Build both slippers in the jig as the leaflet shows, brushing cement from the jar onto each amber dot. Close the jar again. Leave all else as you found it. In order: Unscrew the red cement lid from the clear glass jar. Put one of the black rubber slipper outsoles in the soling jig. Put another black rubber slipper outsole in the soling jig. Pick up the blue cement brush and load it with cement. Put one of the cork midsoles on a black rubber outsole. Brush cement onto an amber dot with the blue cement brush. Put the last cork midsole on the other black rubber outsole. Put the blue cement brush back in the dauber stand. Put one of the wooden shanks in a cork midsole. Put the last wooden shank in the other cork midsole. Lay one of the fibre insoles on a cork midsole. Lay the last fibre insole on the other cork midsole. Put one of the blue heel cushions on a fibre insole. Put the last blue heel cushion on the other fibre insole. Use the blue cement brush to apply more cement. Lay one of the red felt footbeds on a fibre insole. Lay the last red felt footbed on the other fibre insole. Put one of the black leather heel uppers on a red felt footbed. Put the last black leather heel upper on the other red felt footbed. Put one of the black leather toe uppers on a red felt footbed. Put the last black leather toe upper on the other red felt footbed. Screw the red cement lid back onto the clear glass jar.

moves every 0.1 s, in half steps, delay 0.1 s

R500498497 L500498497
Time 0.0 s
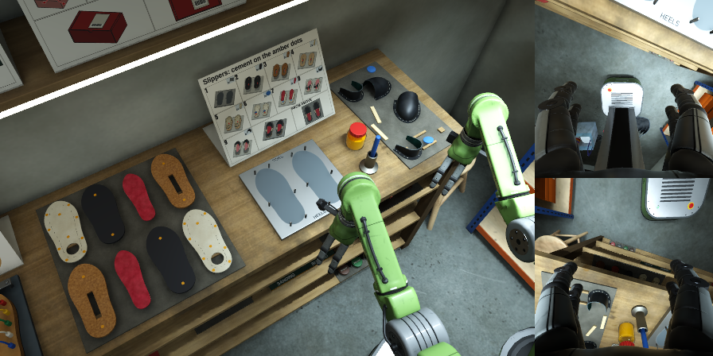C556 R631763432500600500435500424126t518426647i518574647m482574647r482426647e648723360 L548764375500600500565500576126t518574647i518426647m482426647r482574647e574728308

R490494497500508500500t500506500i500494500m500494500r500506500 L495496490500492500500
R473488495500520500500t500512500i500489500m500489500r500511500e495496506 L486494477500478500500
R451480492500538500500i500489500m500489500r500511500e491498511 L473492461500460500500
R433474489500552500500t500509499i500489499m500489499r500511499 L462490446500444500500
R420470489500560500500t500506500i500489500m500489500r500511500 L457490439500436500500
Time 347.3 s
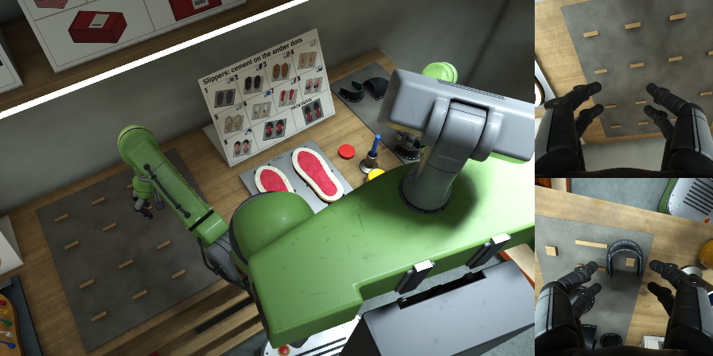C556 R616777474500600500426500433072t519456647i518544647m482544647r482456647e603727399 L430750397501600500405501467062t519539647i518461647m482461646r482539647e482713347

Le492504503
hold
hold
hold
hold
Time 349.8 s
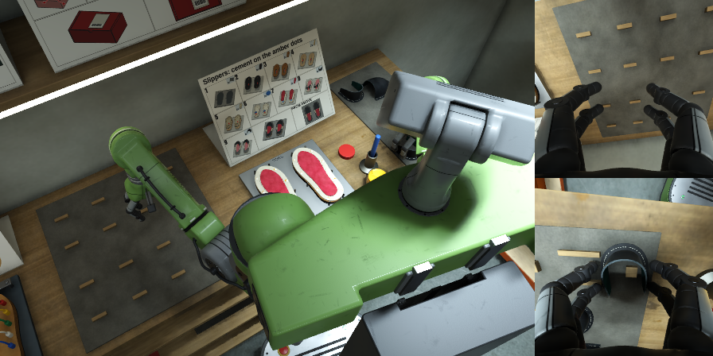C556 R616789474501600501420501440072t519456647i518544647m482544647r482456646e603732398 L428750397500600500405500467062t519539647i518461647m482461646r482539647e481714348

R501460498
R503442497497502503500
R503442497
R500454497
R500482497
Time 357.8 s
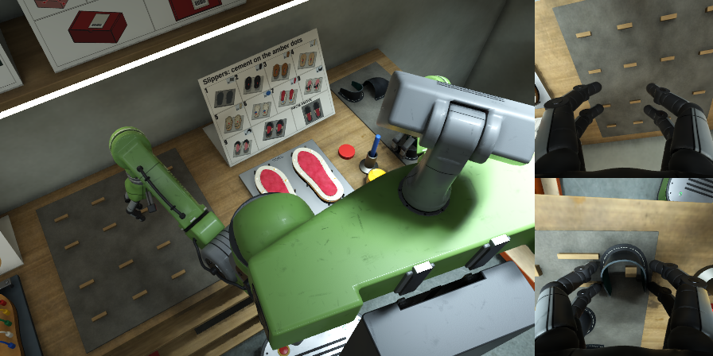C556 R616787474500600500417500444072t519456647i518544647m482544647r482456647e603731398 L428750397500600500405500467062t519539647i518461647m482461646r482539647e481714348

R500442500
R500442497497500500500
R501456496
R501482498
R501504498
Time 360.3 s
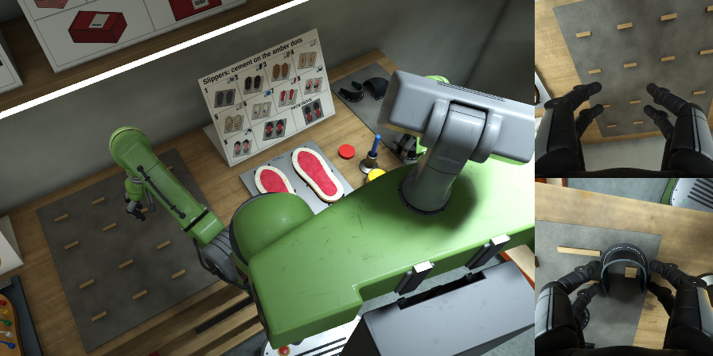C556 R615788474501600500423501436072t519456647i518544647m482544647r482456647e603732398 L428750397500600500405500467062t519539647i518461647m482461646r482539647e481714348

hold
hold
Rt500503500i500497500m500498500r500503500
Rt500505500i500495500m500495500r500505500
hold
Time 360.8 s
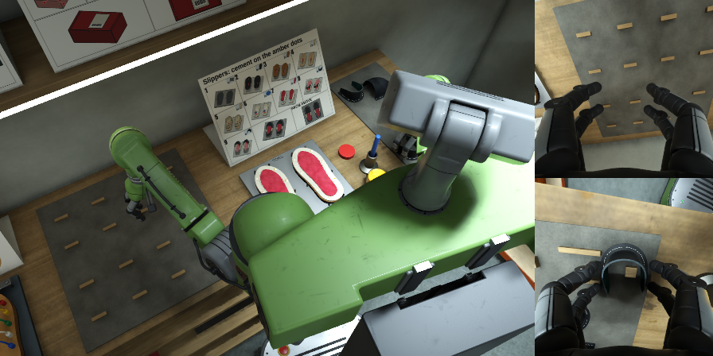C556 R616788474500600500423500436068t519458647i518542647m482543647r482458647e603731398 L428750397500600500405500467062t519539647i518461647m482461646r482539647e481714348

Rt500505500i500495500m500495500r500505500
Rt500505500i500495500m500495500r500505500
Rt500505500i500495500m500495500r500505500
Rt500505500i500495500m500495500r500505500
Rt500505500i500495500m500495500r500505500
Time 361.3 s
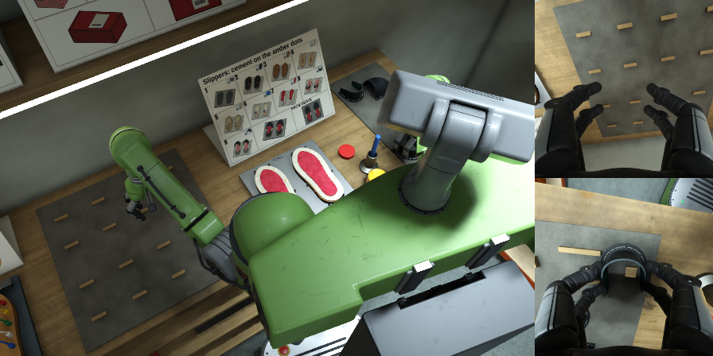C556 R616788474500600500423500436054t519466647i518535647m482536647r482464647e603731398 L428750397500600500405500467062t519539647i518461647m482461646r482539647e481714348

Rt500505500i500495500m500500499r500500499
Rt500501500i500499500m500498500r500502500
Rt500506498i500491498m500490498r500510498
Rt500511497i500483496m500481496r500518496
Rt500515496i500478494m500477494r500522494
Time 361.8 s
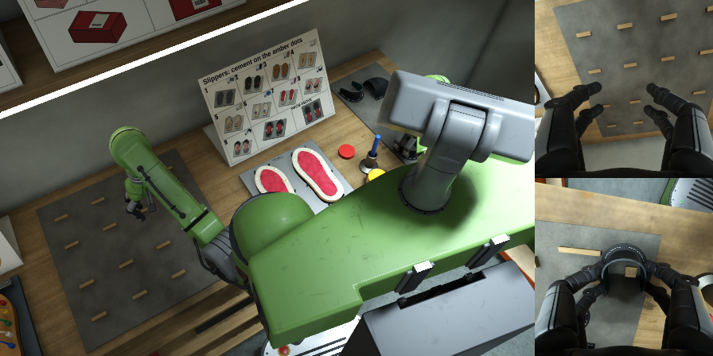C556 R616788474500600500423500436049t519468646i518533646m482535646r482466646e603731398 L428750397500600500405500467062t519539647i518461647m482461646r482539647e481714348

R500490497r500521495
R498478499m500478495
R494468500i500480495e499494507
R483464504e495490512
R453464518e486482519
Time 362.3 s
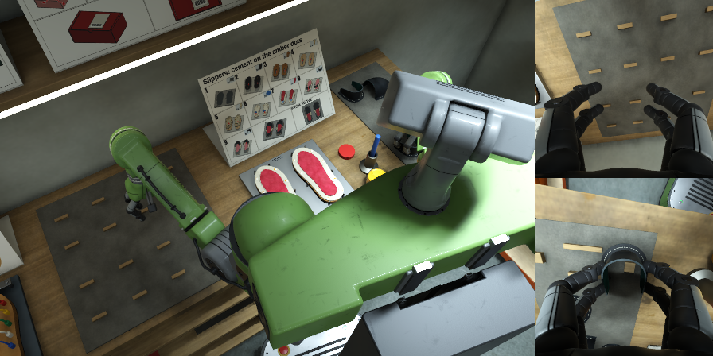C556 R614783474500600500423501436048t519468646i518532646m482535646r482466646e602730398 L428750397500600500405500467062t519539647i518461647m482461646r482539647e481714348

R423468528500502500500e475478529
R403474530
R398478526499504502500
R395480523
R396482519500504500500
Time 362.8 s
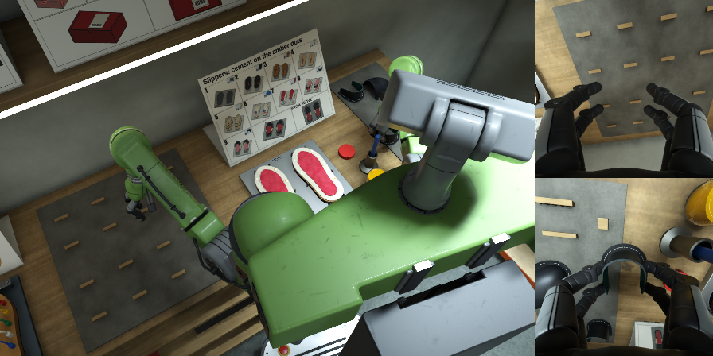C556 R590776482500600500422500438048t519468646i518532646m482535646r482466646e594724406 L428750397500600500405500467062t519539647i518461647m482461646r482539647e481714348

R396484511502504501500
R394484504502504501500
R393484495
R395486487499504502500
R397488475500504503500
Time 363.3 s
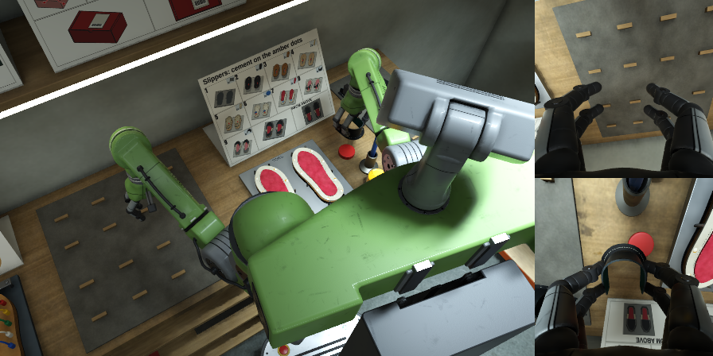C556 R562772482501600500420500440048t519468646i518532646m482535646r482466646e582719409 L428750397500600500405500467062t519539647i518461647m482461646r482539647e481714347

R401488462500504503500
R407490449500504500500
R413490438500506500500
R422492428
R430494419499504502500
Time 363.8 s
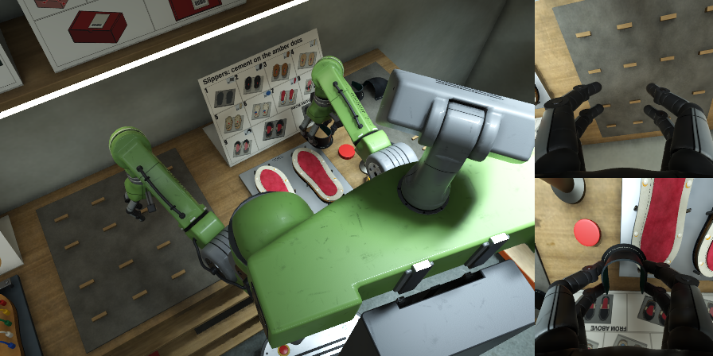C556 R539770471501600500417501444048t519468646i518532646m482535646r482466646e575718404 L428750397500600500405500467062t519539647i518461647m482461646r482539647e481714347

R439496411499504502500e489510451
R448498407499504502500e495512448
R454498403499504502500e502512446
R461500398e506506444 Le499502502
R468504396497502500500
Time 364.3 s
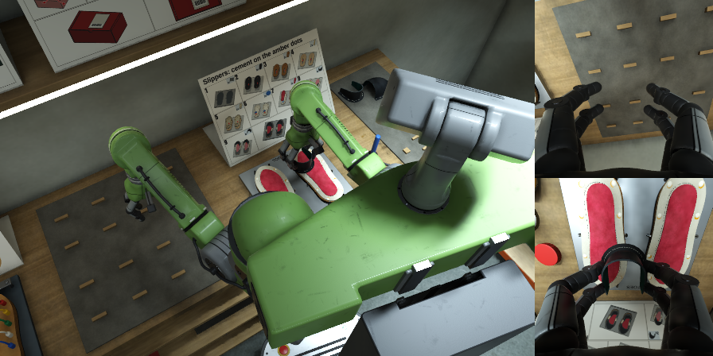C556 R524769447500600501415501447048t519468646i518532646m482535646r482466646e572720390 L428750397500600500405500467062t519539647i518461647m482461646r482539647e481713347

R474506396497504500500
R479508392
R482512398499502502500e523514451
R490522423e519520466
R496528452497502500500
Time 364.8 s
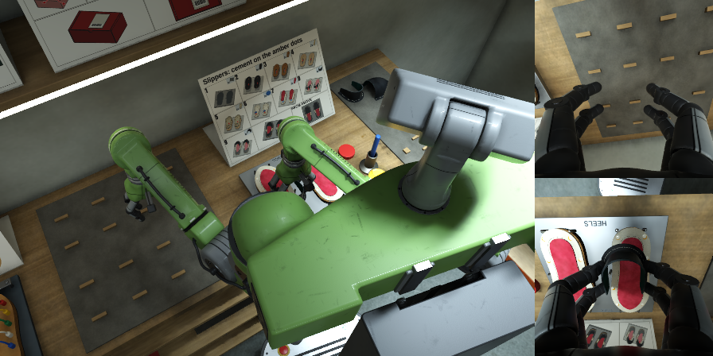C556 R517773419500600501414501449048t519468646i518532646m482535646r482466646e578723373 L428750396500600500405500467062t519539647i518461647m482461646r482539647e481714348

R500526479
R502518494
R503510500
R503506497
R503502497
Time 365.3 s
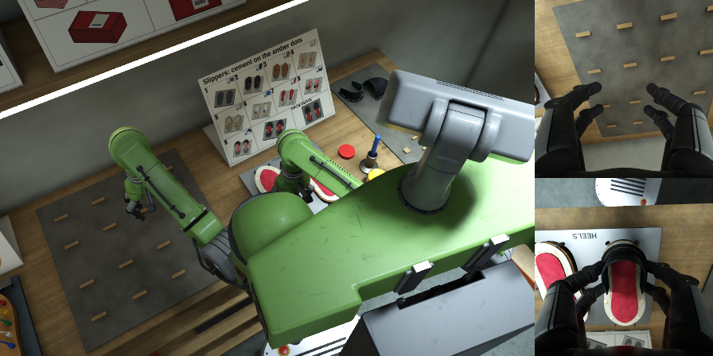C556 R517777416500600500414500450048t519468646i518532646m482535646r482466646e579725372 L428750397500600500405500467062t519539647i518461647m482461646r482539647e481714348

hold
hold
hold
hold
hold
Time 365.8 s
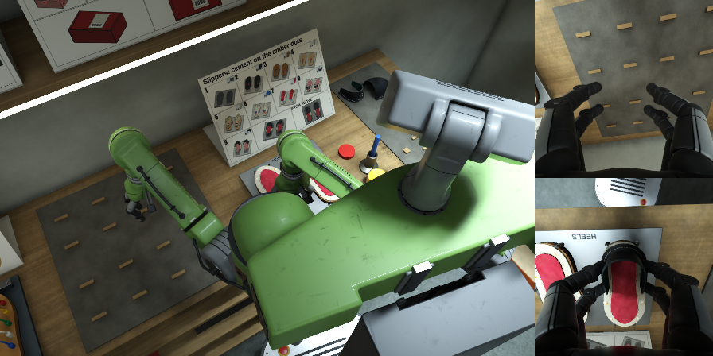C556 R517777416500600500414500449048t519468646i518532646m482535646r482466646e579725372 L428750397500600500405500467062t519539647i518461647m482461646r482539647e481714348

hold
R503498500
hold
hold
hold
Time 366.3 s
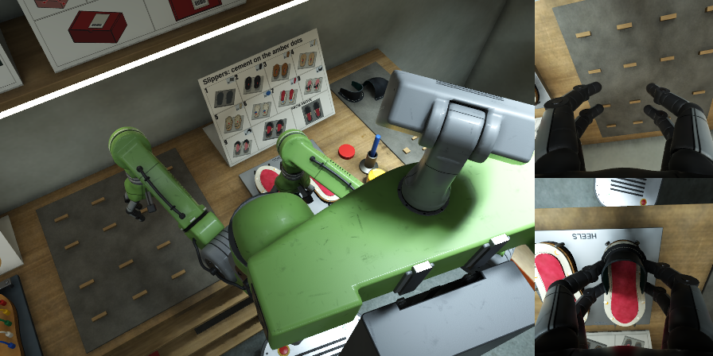C556 R517777416500600500414500449048t519468646i518532646m482535646r482466646e579725372 L428750396500600500405500467062t519539647i518461647m482461646r482539647e481714348

R504502498
R506506500
R506510500
R504510498
R501510498
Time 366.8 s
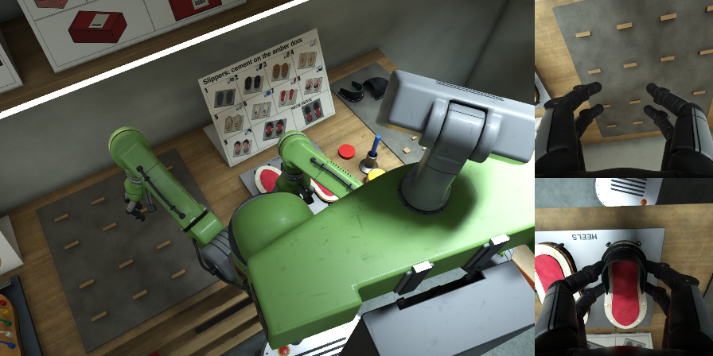C556 R517779416500600500414500449048t519468646i518532646m482535646r482466646e579726372 L428750397500600500405500467062t519539647i518461647m482461646r482539647e481714348

R501510498
R501508498
R501506498
R501506498
hold
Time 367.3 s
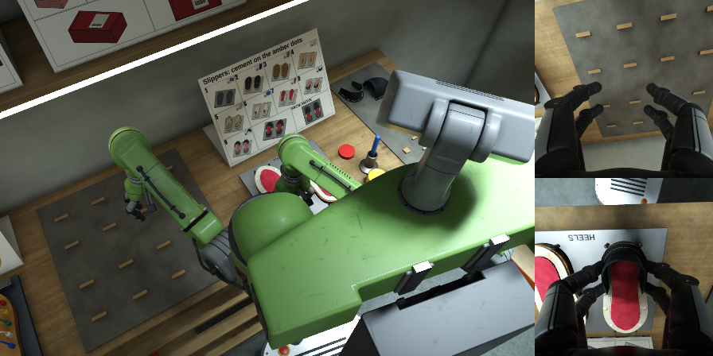C556 R517782416500600500414500450048t519468646i518532646m482535646r482466646e580727372 L428750397500600500405500467062t519539647i518461647m482461646r482539647e481714348

R504504498
R503504500
R503506500
R503506500
R503500500
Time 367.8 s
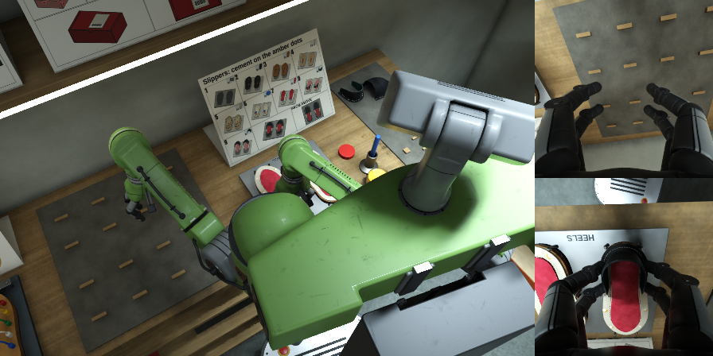C556 R517782416500600500414500449048t519468646i518532646m482535646r482466646e580727372 L428750396500600500405500467062t519539647i518461647m482461646r482539647e481714348

hold
hold
hold
R501500498
hold
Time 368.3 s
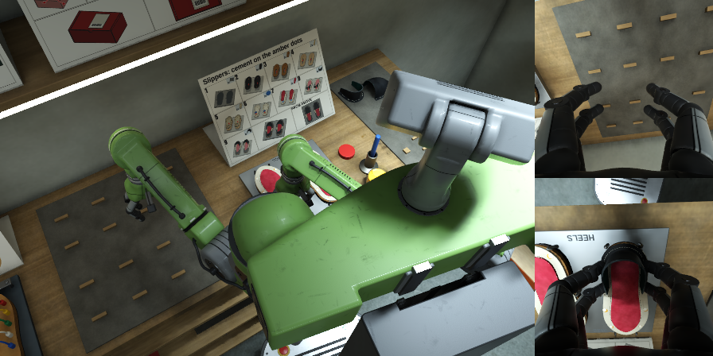C556 R517782416500600500414500450048t519468646i518532646m482535646r482466646e580727372 L428750396500600500405500467062t519539647i518461647m482461646r482539647e481714348

Ri500481495m500480496r500520496
Rt500506499i500491499m500490499r500510499
Rt500499500i500500501m500500501r500500501
Ri500501500m500501500r500499500
Rt500499500i500501500m500501500r500499500
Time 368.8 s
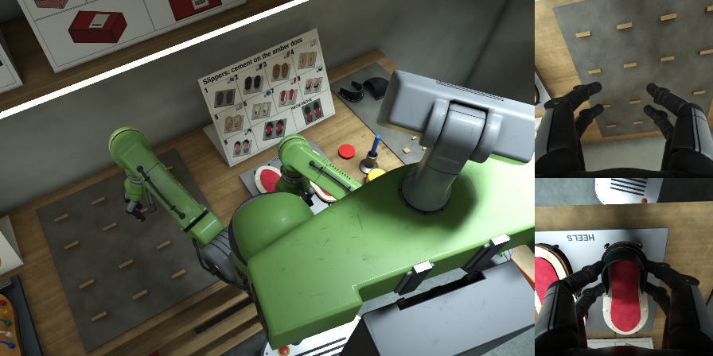C556 R517782416500600500414500450051t519467646i518534647m482536647r482464647e580727372 L428750396500600500405500467062t519539647i518461647m482461646r482539647e481714348

Rt500498500i500502500m500502500r500498500
Rt500497500i500503500m500503500r500497500
Rt500491500i500509500m500508500r500492500
Ri500507500m500506500r500494500
Rt500495500m500503500r500496500
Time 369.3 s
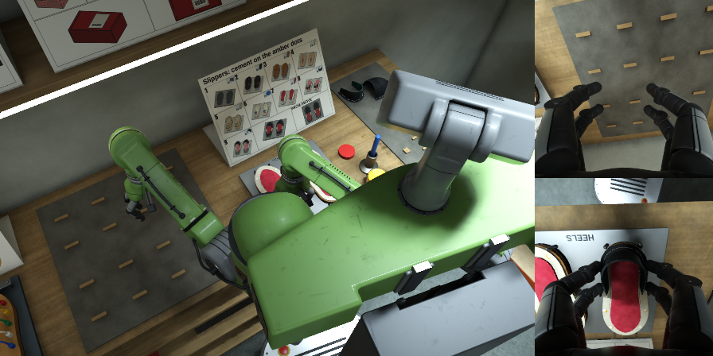C556 R517782416500600500414500449065t519459646i518540647m482542647r482458647e580727372 L428750397500600500405500467062t519539647i518461647m482461646r482539647e481714348

hold
R504492498i500501500
R504484498
R503474500
R501466498
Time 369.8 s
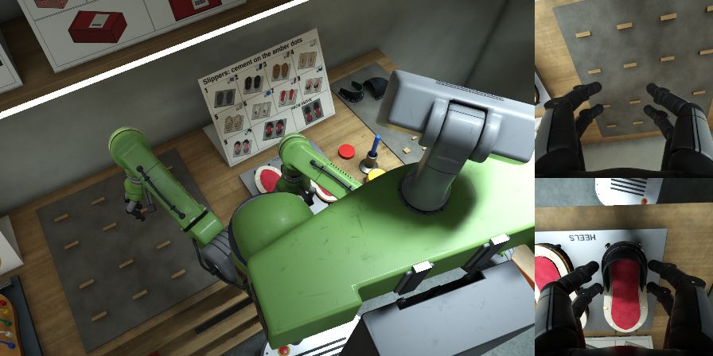C556 R517780416500600500414500449068t519458646i518542647m482543647r482457647e580727372 L428750397500600500405500467062t519539647i518461647m482461646r482539647e481714348

R501460498
R501460498
R503460500e495490503
R503460500e493496505
R501468498e493496505
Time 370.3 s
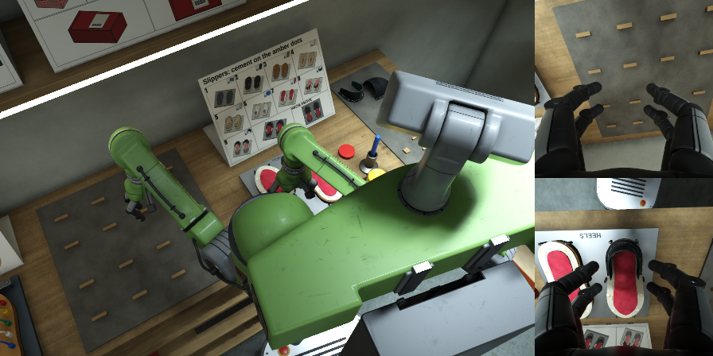C556 R517770416500600500414500449068t519458646i518542647m482543647r482457647e579723372 L428750396500600500405500467062t519539647i518461647m482461646r482539647e481714348

Re495496503
hold
hold
hold
B500497503
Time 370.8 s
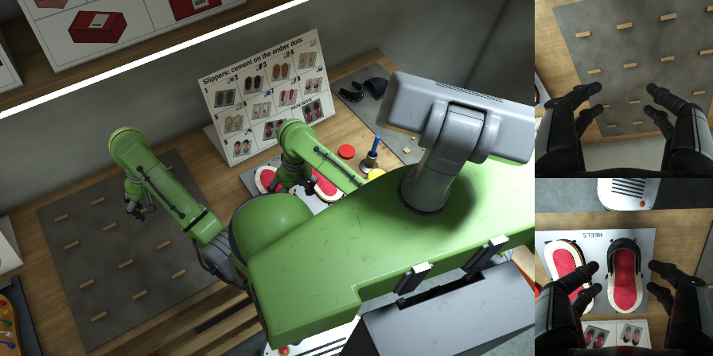C556 R517767416500600500414500449068t519458646i518542647m482543647r482457647e578722373 L428750397500600500405500467062t519539647i518461647m482461646r482539647e481714348

B499489512
B497477524
B496466536
B495456547
B495447556
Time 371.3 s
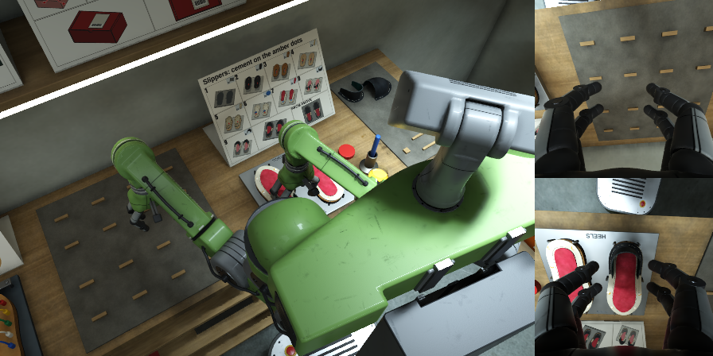C556 R521767415500600500419500441068t519458646i518542647m482543647r482457647e587723378 L434750386500600500409500458062t519539647i518461647m482461646r482539647e493714343

B495440563
B495435568
B495433571
B496432573
B496434571
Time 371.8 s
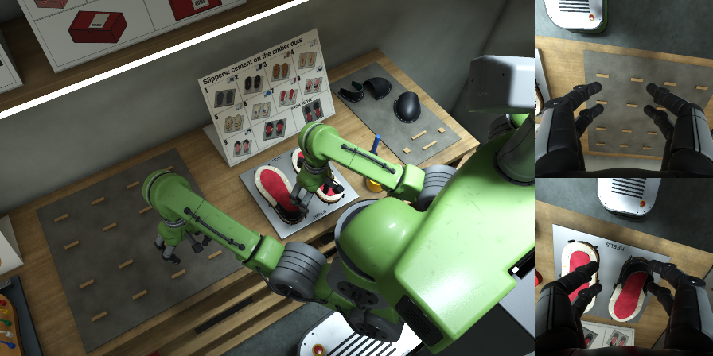C556 R533767414500600500436500423068t519458646i518542647m482543647r482457647e605722394 L455750365500600500422500437062t519539647i518461647m482461646r482539647e522714338

B496437567
B495443561
B495450554
B496460544
B497470532
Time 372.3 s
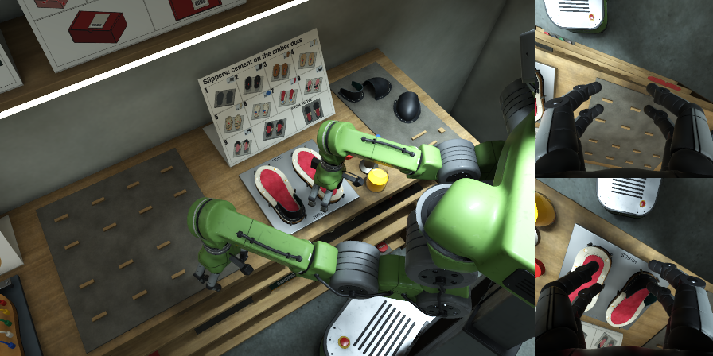C556 R541767416500600500453500412068t519458646i518542647m482543647r482457647e615722409 L476749352500600500436500423062t519539647i518461647m482461646r482539647e544714338

B498481520
B499491509
hold
hold
hold
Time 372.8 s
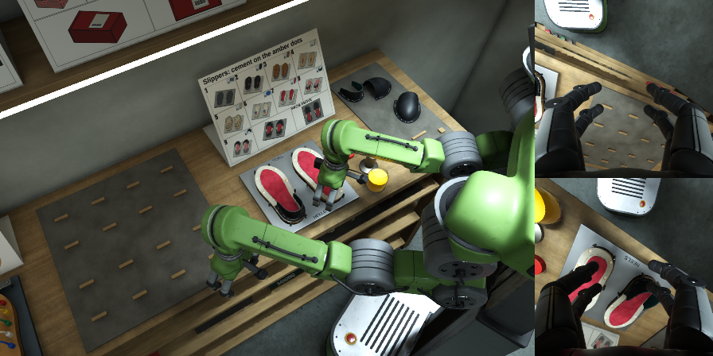C556 R543767416500600500457500410068t519458646i518542647m482543647r482457647e618722415 L480750349500600500440500420062t519539647i518461647m482461646r482539647e552714339

hold
hold
hold
hold
hold
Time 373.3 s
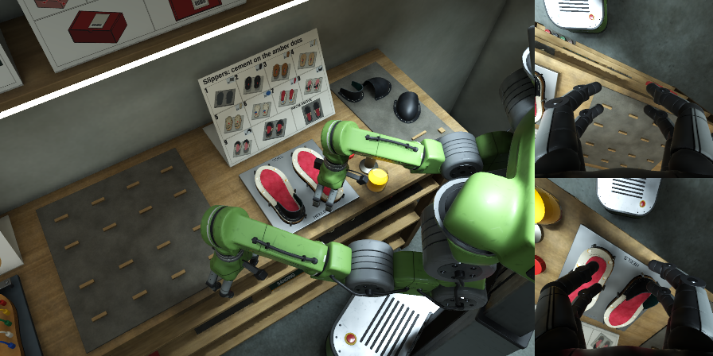C556 R543767416500600500457500410068t519458646i518542647m482543647r482457647e618722415 L480750350500600500440500420062t519539647i518461647m482461646r482539647e552714339

hold
R513498519500502500500t500499500i500501500
R523496544500506500500e513514509 Le500498500
R534496571500508500500
R541498588500510500500
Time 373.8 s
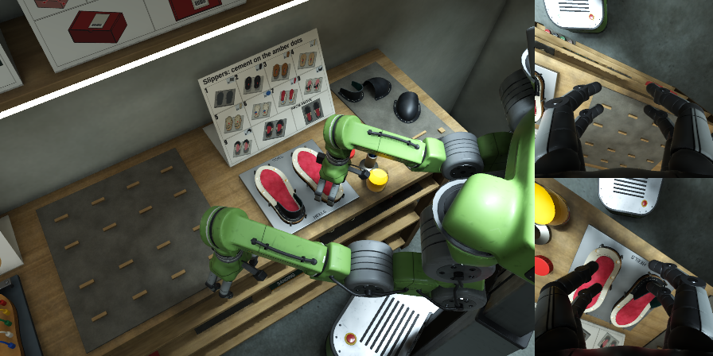C556 R547767424500600500454500411069t519457646i518543647m482543647r482457647e621724416 L480750349500600500440500420062t519539647i518461647m482461646r482539647e552714339

R543496597500512500500
R543496600500512500500
R540496601503512500500
R539498599503512500500
R536498599501512498500
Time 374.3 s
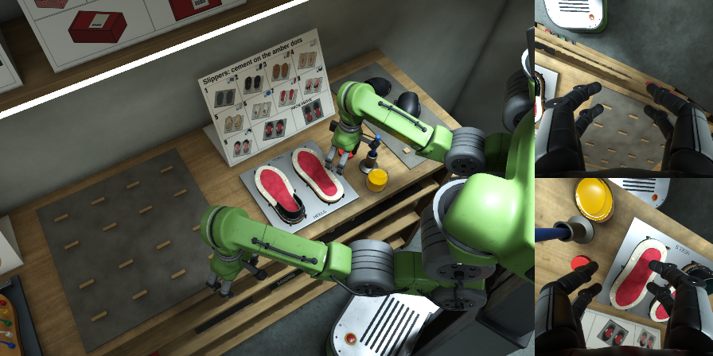C556 R557766451500600499445499417070t519457646i518543647m482543647r482457647e625725421 L480750349500600500440500420062t519539647i518461647m482461646r482539647e552714339

R533498602501512498500
R530498603503512500500
R529498604503512500500
R528498603503512500500
R525498603503512500500
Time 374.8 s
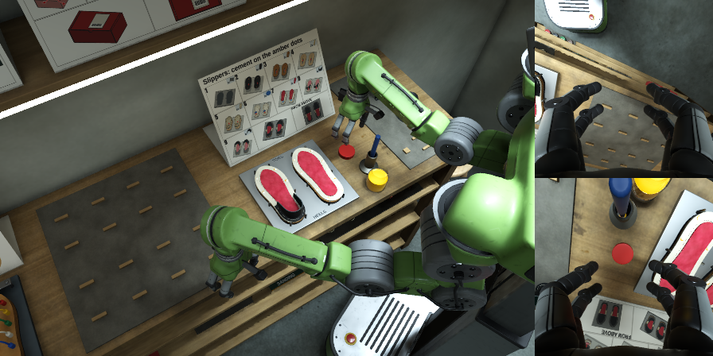C556 R564766478500600499436499423070t519457646i518543647m482543647r482457647e621724430 L480750350500600500440500420062t519539647i518461647m482461646r482539647e552714339

R522500603503512500500
R521500605502512501500
R517500607502512501500
R515500605503512500500e474496570 Le499498502
R514502607503512500500
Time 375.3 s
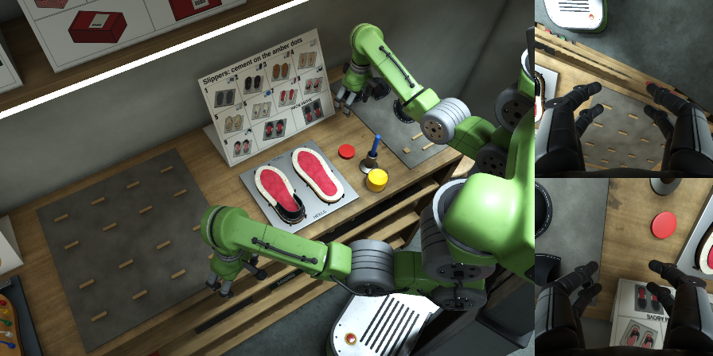C556 R569767505500600499428499430070t519457646i518543647m482543647r482457647e615722447 L480750350500600500440500420062t519539647i518461647m482461646r482539647e552714339

R512502605503512500500
R508504604504512501500
R505506605504512501500
R505512605504512501500
R503518598504512501500
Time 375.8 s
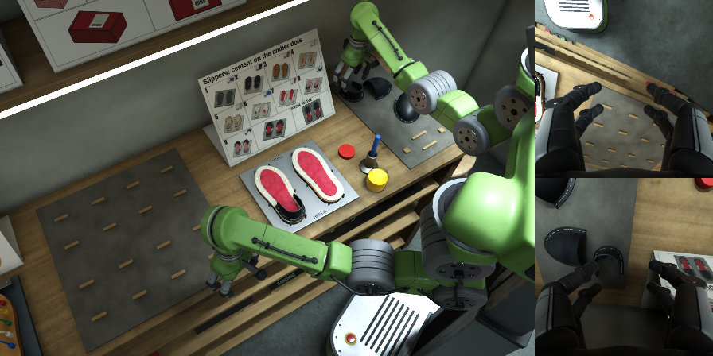C556 R571769533500600498421499439070t519457646i518543647m482543647r482457647e609715468 L480750350500600500440500420062t519539647i518461647m482461646r482539647e552714339

R501524567
R498526530504504501500
R498522506
R498514499
R498506496
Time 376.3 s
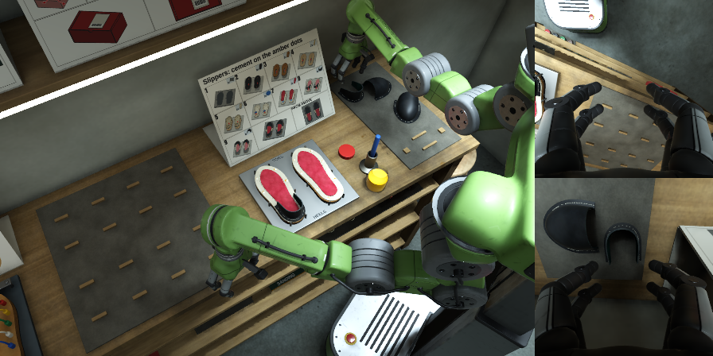C556 R571775543500600500419500442070t519457646i518543647m482543647r482457647e608713475 L481750350500600500440500420062t519539647i518461647m482461646r482539647e552713339

R500504497
hold
R501500498
hold
hold
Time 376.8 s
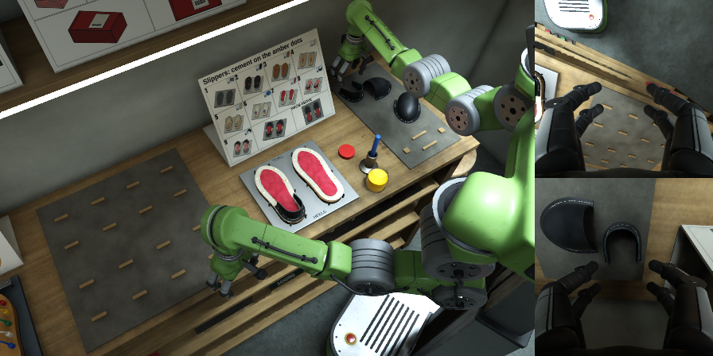C556 R571776543500600500419500442070t519457646i518543647m482543647r482457647e608714474 L480750350500600500440500420062t519539647i518461647m482461646r482539647e552713339

hold
hold
R501498496
R500498494
hold
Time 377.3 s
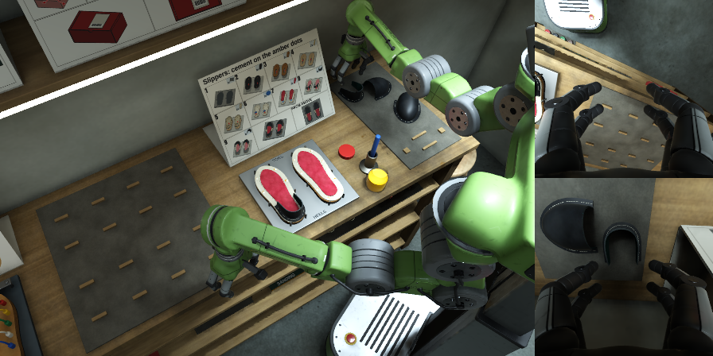C556 R571776543500600500419500442070t519457646i518543647m482543647r482457647e608714474 L480750350500600500440500420062t519539647i518461647m482461646r482539647e552713339

hold
hold
R503506497
R504516498500498500500
R503528500500496500500
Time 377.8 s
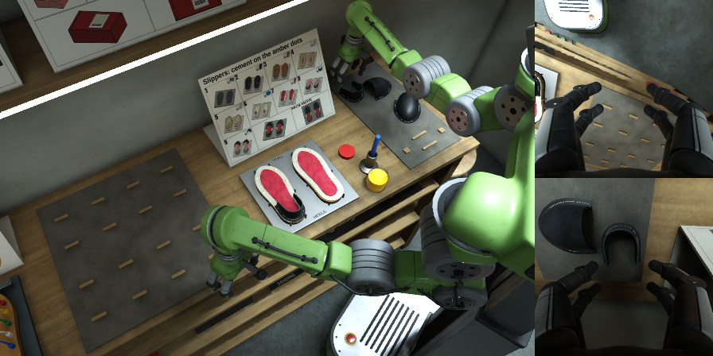C556 R571778542500600500419500442070t519457646i518543647m482543647r482457647e608714474 L480750350500600500440500420062t519539647i518461647m482461646r482539647e552713339

R503536500500496500500
R503538500
R503534500
R503526497
R503518497
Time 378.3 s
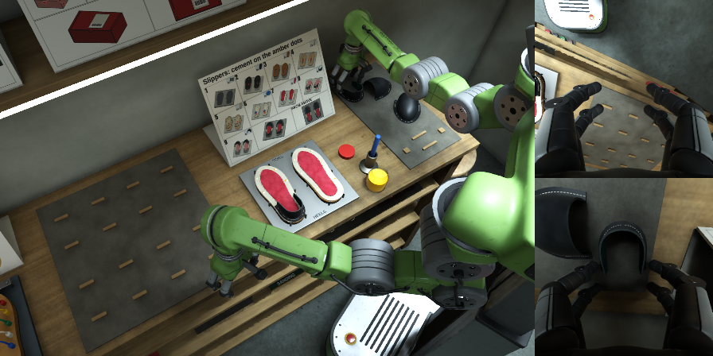C556 R572787543500600500420500440070t519457646i518543647m482543647r482457647e608716475 L480750350500600500440500420062t519539647i518461647m482461646r482539647e552714339

R500508497
hold
hold
R503498497
Rt500503500i500497500m500497500r500503500
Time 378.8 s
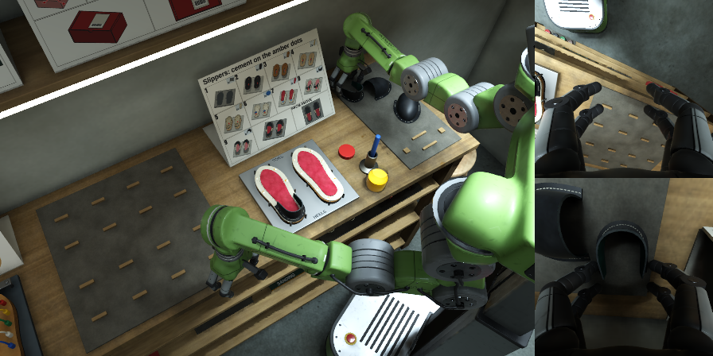C556 R571789543500600500420500440070t519457646i518543647m482543647r482457647e608717475 L480750350500600500440500420062t519539647i518461647m482461646r482539647e552713339

Rt500505500i500495500m500495500r500505500
hold
Rt500505500i500495500m500495500r500505500
Rt500505500i500495500m500495500r500505500
Rt500505500i500495500m500495500r500505500
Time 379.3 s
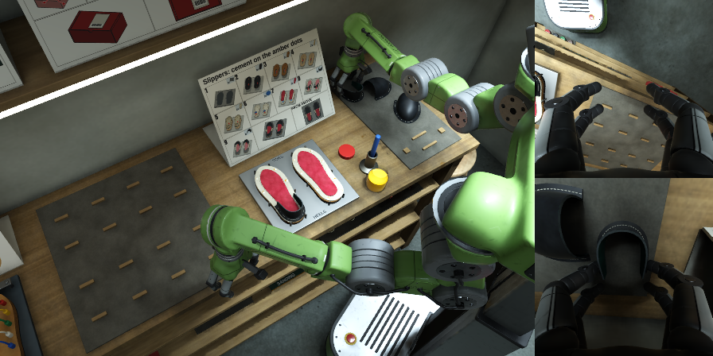C556 R572789543500600500420500440059t519463646i518538647m482537647r482463647e608717475 L480750350500600500440500420062t519539647i518461647m482461646r482539647e552713339

Rt500505500i500495500m500495500r500505500
Rt500499500i500500499m500495500r500505500
Rm500495500r500505500
Rm500495500r500505500
Rm500495500r500505500
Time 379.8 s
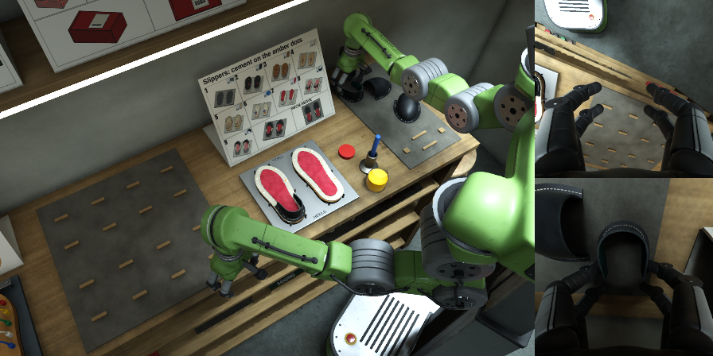C556 R572789543500600500420500440057t519463647i518537646m482530647r482470647e608717475 L480750350500600500440500420062t519539647i518461647m482461646r482539647e552713339

Ri500500501m500495500r500505500
Rm500495500r500505500
Rm500495500r500505500
Rm500495500r500505500
Rm500495500r500505500
